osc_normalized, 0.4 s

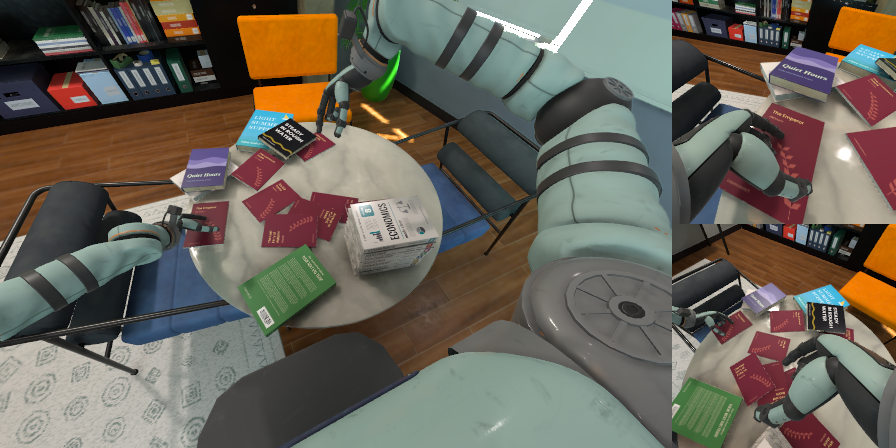R 499 -202 1054, -46 45 -77, 89 15 -44, 41, tips 13 3 104, 13 75 105, 5 37 63. L 583 112 778, 13 -73 -67, -86 -43 29, 41, tips 12 -5 104, 13 -81 105, 5 -37 62. Base. Head -24 49. Camera 127 -43 1333, 49 -26 -83, -39 -92 5

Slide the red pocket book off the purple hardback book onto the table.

[0.000, 0.000, 0.000, 0.000, 0.000, 0.000, -0.02, 0.000, 0.000, 0.000, 0.000, 0.000, 0.000, 0.000, 0.000, 0.000, -0.306, -0.036, 0.002, -0.025, 0.062, -0.082, 0.05, 0.000, 0.000, 0.000, 0.016, 0.033, 0.001, 0.000, 0.000, 0.000, 0.000, 0.000, 0.000, 0.000, 0.000]
